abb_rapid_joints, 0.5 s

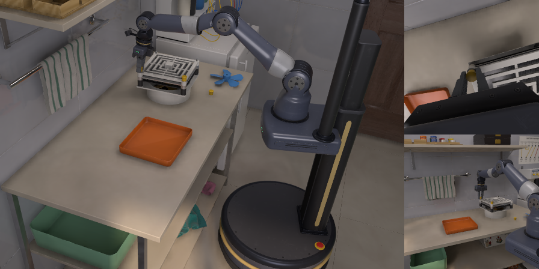R joints 11 64 31 0 78 1, 725 -130 162, 13 -2 -99, -21 -98 -1, 22. Torso joints 501. Base. Camera 402 1614 1087, 1 -81 -58, -100 -6 7
MoveAbsJ [11.2,64.3,30.5,0.4,77.7,0.7], vmax, fine, tool0;
g_MoveTo 22.3;
Set_torso [501.4];
Set_base [0.0,0.0,0.0];

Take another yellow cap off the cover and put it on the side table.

MoveAbsJ [6.3,58.6,36.7,-0.5,75.5,5.7], vmax, fine, tool0;
g_MoveTo 0.2;
